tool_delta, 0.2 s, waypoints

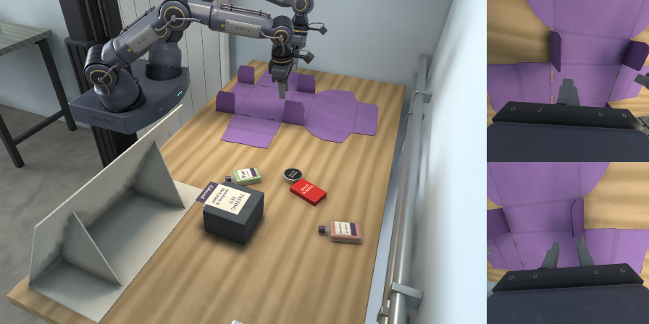R 140 580 1120, 11 98 15, -31 18 -93, 34. L 197 577 1313, -8 97 -24, -30 -26 -92, 0. Base. Camera 1459, 0 62 78, 100 0 0

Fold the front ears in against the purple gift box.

R458497499491500500540 L450500488500499500500 B500500500
